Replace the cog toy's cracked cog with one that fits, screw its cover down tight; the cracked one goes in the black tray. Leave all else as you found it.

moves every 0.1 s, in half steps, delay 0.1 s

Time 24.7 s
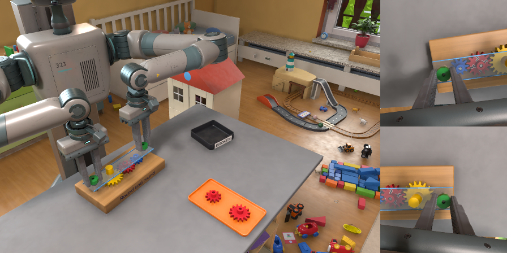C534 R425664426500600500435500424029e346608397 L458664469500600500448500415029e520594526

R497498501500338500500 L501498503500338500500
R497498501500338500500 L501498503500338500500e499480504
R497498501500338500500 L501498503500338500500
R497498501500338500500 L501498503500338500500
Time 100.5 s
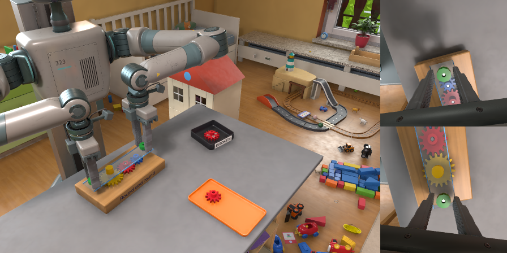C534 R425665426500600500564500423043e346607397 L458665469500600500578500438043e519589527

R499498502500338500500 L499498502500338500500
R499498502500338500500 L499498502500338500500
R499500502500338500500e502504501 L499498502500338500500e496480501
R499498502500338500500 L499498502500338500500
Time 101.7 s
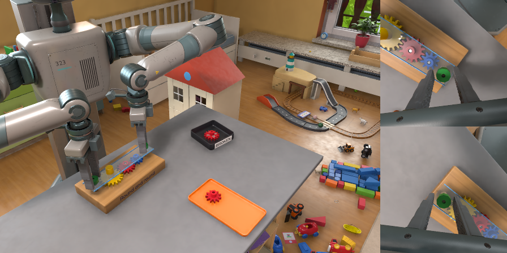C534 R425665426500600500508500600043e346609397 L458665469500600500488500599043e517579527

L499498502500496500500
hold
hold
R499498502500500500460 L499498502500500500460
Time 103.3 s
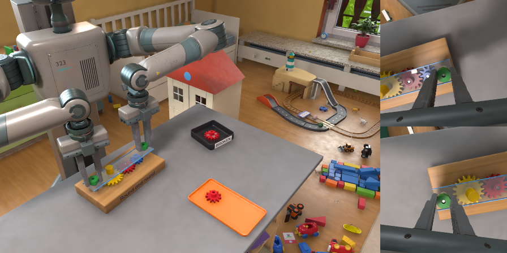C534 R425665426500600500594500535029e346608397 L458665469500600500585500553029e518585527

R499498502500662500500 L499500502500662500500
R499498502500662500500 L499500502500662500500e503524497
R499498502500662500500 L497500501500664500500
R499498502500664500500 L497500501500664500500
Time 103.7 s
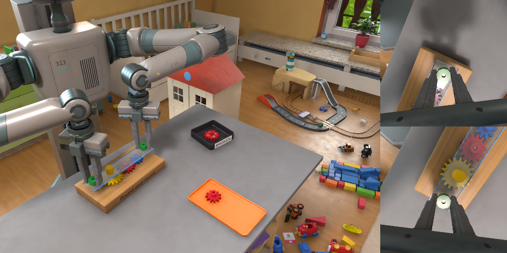C534 R425665426500600500593500463029e346607397 L458665469500600500598500482029e519588527

R497498501500664500500e500494500 L497500501500664500500e501520496
R497498501500664500500 L497500501500662500500
R497498501500662500500 L497500501500662500500
R497498501500662500500 L497500501500662500500
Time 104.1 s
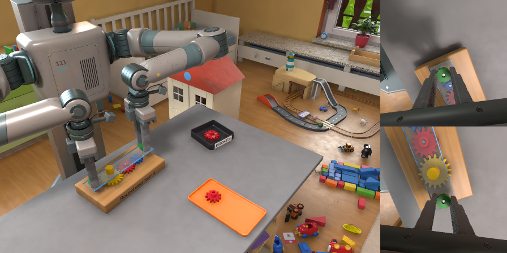C534 R425665426500600500533500406029e346606397 L458665469500600500551500414029e519590527

R497498501500662500500 L497500503500662500500e501524496
R497498501500662500500 L497500503500662500500
R497498501498662499500e502492501 L497500503500662500500
R497498501498662499500 L497500503500664500500
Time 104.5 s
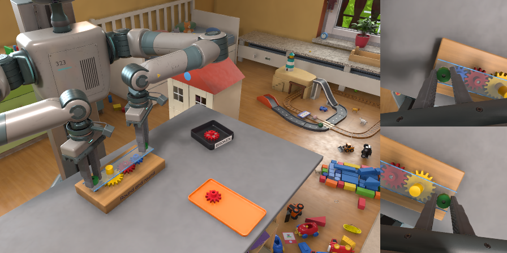C534 R425665426500600500443500418029e346606397 L458665469500600500460500408029e520594526

R497498501500664500500 L497500503500664500500e501516498
R499498504500664500500 L497500503500664500500
R499498504500662500500 L497500503500662500500
R499498504500662500500e502490501 L496500505500662500500
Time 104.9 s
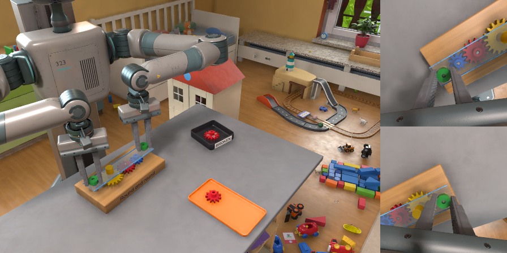C534 R425665426500600500401500489029e345605397 L458665468500600500405500470029e520596526

R499498504500662500500 L496500505500662500500
R499498504500654500500 L498500506500656500500e499512497
R499498502500616500500 L499500504500616500500
L499500504500570500500
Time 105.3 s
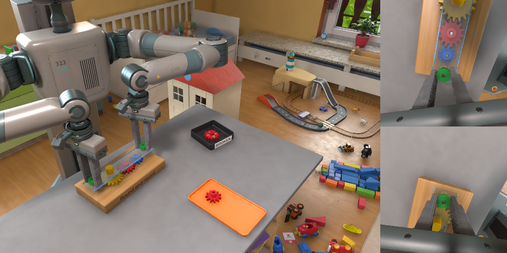C534 R425665426500600500418500557029e345604397 L458665468500600500409500541029e520598526

R499498502500532500500
hold
hold
hold
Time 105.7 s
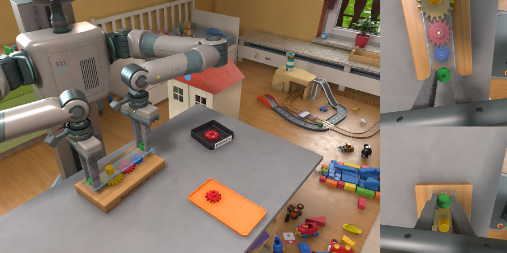C534 R425665426500600500432500573029e345603397 L458665468500600500419500559029e520598526

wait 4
R501498504
hold
hold
R501498504500500500514 L499498504500498500514
hold
hold
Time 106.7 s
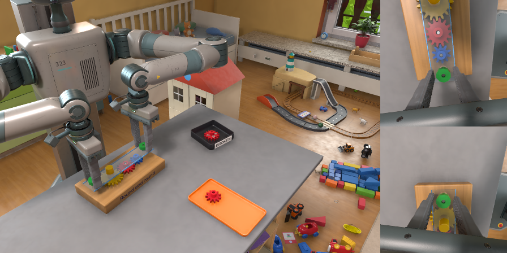C534 R425665426500600500432500573043e345603397 L458665469500600500419500559043e520598526

L499498502
R500498500500492500500 L499498502500492500500
R499498502500454500500 L499498502500454500500
R499498502500408500500 L499498502500410500500
R499498502500372500500 L499498502500372500500
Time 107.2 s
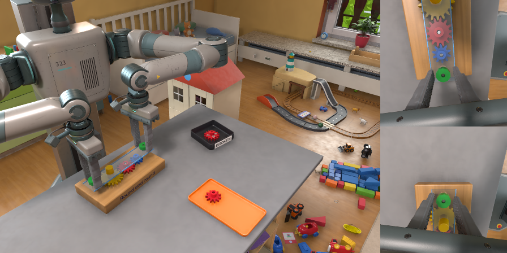C534 R425665426500600500425500566043e346604397 L458665469500600500413500550043e520598526

R499498502500352500500e504504499 L499498502500352500500e501492503
R499498502498346499500 L499500502500346500500
R499498502498342499500 L501500503500342500500e499484502
R499498502498342499500 L501500503500342500500
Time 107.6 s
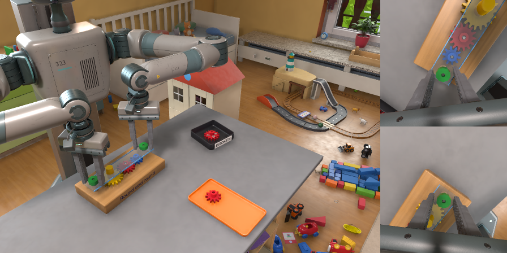C534 R425665426500600500400500498043e346604397 L458665469500600500402500478043e520597526

R499498502500340500500 L501498503500340500500
R499498502500340500500 L500498500500342500500
R499498502500340500500 L500498500500340500500e496486499
R499498502500342500500 L499498502500342500500
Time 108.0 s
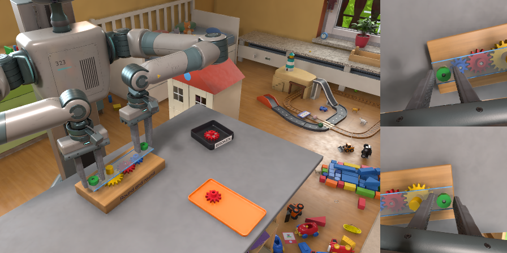C534 R425665426500600500435500424043e346606397 L458665469499600500450500413043e520594526

R499498502500342500500e504506499 L499498502500340500500
R499498502500342500500 L499498502500342500500
R499498502500340500500 L499498502500340500500
R499500502500340500500 L499500502500342500500e494484498
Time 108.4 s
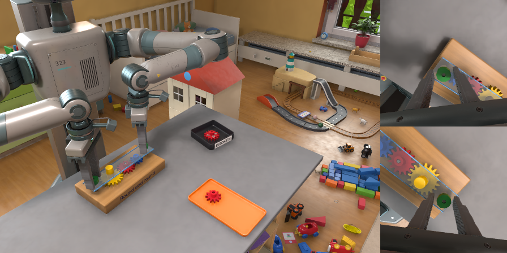C534 R425665426500600500501500400043e346606397 L458665469500600500521500402043e520592527

R499498502500340500500e503506499 L499498502500340500500
R499498502500342500500 L499498502500342500500
R499496502500342500500 L499496502500340500500
R499498502500352500500 L501498503500352500500e496480501
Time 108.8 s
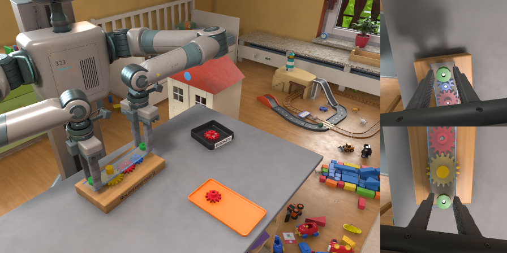C534 R425665426500600500575500433043e346607397 L458665469500600499586500449043e519589527

R499498502500392500500 L499498502500392500500
R499498502500436500500 L499498502500436500500
R499498502 L499498502
hold
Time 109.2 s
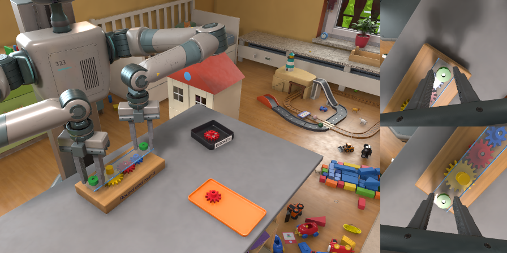C534 R425665426500600500600500491043e346608397 L458665469500600500599500511043e519586527

hold
hold
R499498502500500500460 L499498502500500500460
R499498502500500500460 L499498502500500500460
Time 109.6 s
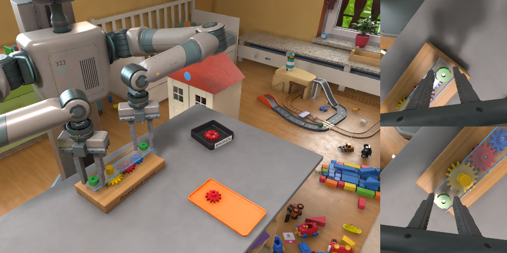C534 R425665426500600500600500496043e346608397 L458665469500600500599500516043e518586527

R499498502500500500462 L499498502500500500460
hold
R499498502500510500500 L499498502500510500500
R499498502500550500500e503494499 L499498502500550500500
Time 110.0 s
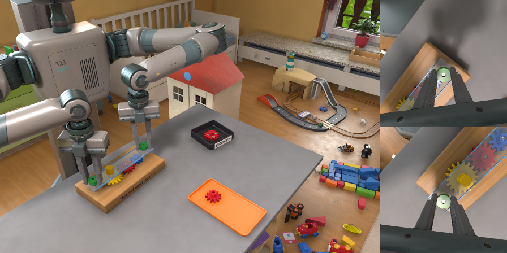C534 R425665426500600500600500496029e346608397 L458665469500600500599500516029e519586527

R499498502500594500500 L499498502500592500500
R499498502500630500500 L499498502500628500500
R499498502500646500500 L499498502500644500500
R499498502500652500500 L499498502500650500500e504522499
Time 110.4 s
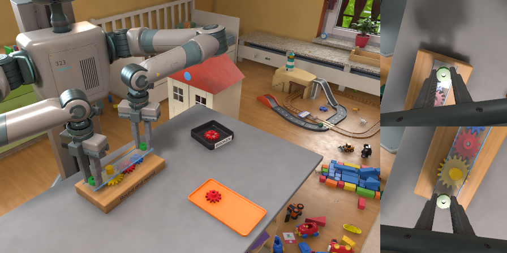C534 R425665426500600500588500452029e346607397 L458665469500600500596500471029e519588527

R499498502500654500500 L499498502500652500500
R499498502500656500500e502492501 L499498502500654500500e501514498
R499498502500656500500 L499498502500654500500
R499498502500658500500 L499498502500654500500
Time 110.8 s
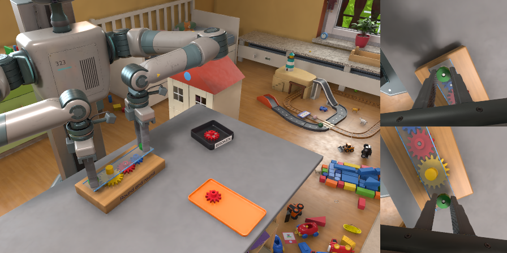C534 R425665426500600500527500404029e346607397 L458665469500600500546500411029e520591527

R499498502500658500500 L499498502500654500500
R499498504500658500500 L499498502500654500500
R499498504500656500500e504494501 L499498502500654500500e503518499
R499498504500656500500 L499498502500654500500
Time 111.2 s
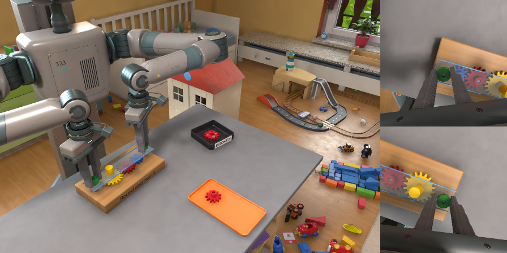C534 R425665426500600500439500421029e346606397 L458665469500600500459500409029e520595526

R499498504500650500500 L499498502500648500500
R499498504500632500500 L499498502500630500500
R499498504500610500500 L499498502500610500500
R501498504500594500500 L499498502500594500500e499504497
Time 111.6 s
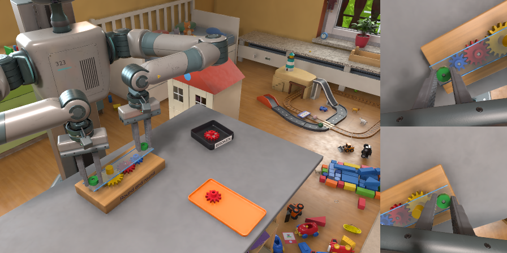C534 R425665426500600500402500481029e346605397 L458665469500600500409500458029e520597526

R501498504500586500500 L499498502500584500500
R501498504500582500500 L499498502500582500500
R501498504500576500500e502492501 L499498502500576500500
R501498504500556500500 L499498502498556499500
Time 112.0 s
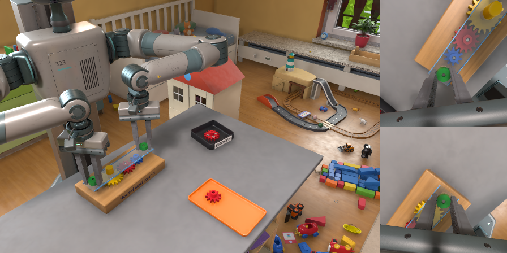C534 R425665426500600500403500523029e346605397 L458665469500600500400500499029e520597526

R501498504500536500500
hold
hold
hold
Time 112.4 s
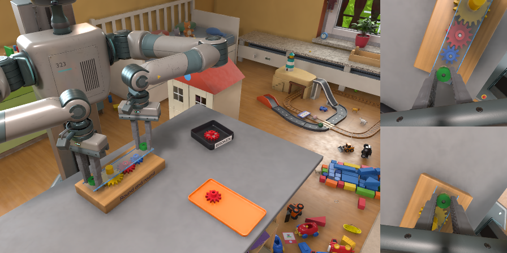C534 R425665426500600500407500536029e346604397 L458665469500600500401500512029e520598526

hold
R501498503500504500536 L499498502500504500536
hold
hold
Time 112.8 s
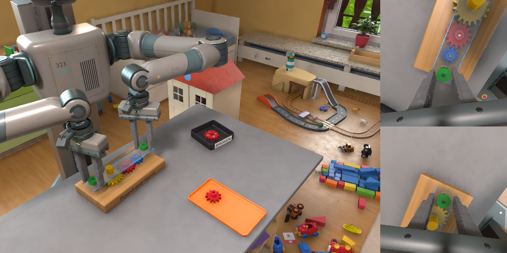C534 R425665426500600500407500537058e346604397 L458665469500600500401500513052e520598526

hold
R499492502 L499494502
R499470502 L499470502
R494444504499500497500 L498440510498500499500
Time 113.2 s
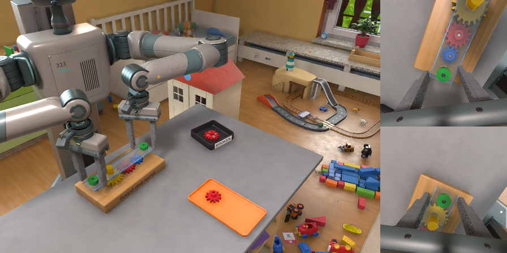C534 R425664426500600500407500538065e346603397 L458664469500600500401500514065e520598526

R475418510494500493500 L500416536492500497500
R451406518490500488500 L499404568487500495500
R432404524485500482500 L500408594481500495500
R421412529482500480500 L498416606479500494500
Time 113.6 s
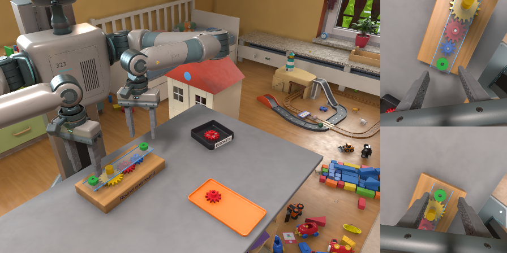C534 R421653427504600497408505538065e343598397 L458653474501600496401502514065e521592530

R424428528483500481500 L500430600481500495500e527446591
R434442523485500484500 L498444587484500496500e521456578
R449458518490500488500 L499460566488500498500
R465472513492500493500 L499472544492500497500
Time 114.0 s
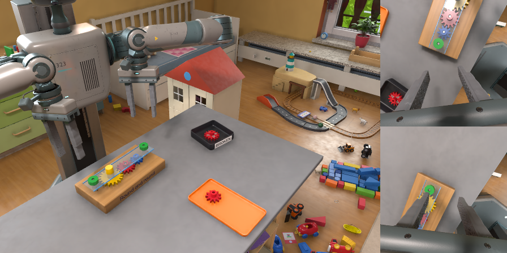C534 R410642431514598488409518537065e330592398 L458642488504599485401506513065e525583543

R480484508
L500492513
hold
hold
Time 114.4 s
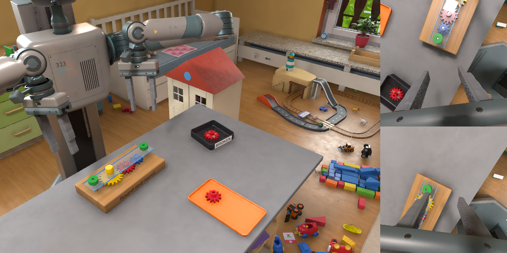C534 R407640432517597485409521536065e325590398 L458640492505598483401507513065e526581548

hold
hold
hold
hold
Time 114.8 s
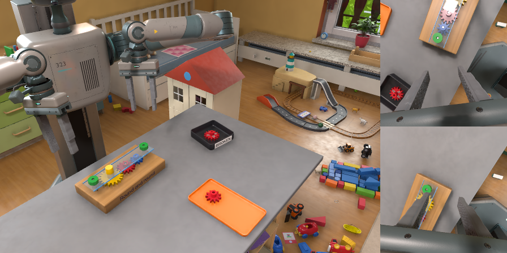C534 R407640432516598485409521536065e325590398 L458640492505598483401507513065e526580548

hold
hold
hold
hold
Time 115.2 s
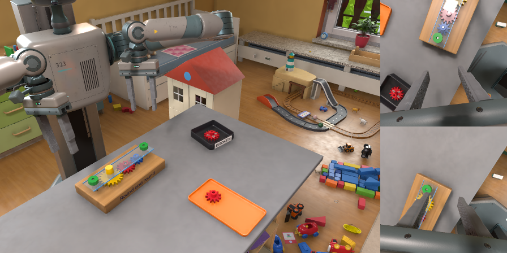C534 R407640432516598485409521536065e325590398 L458640492505598483401507513065e526580548

done
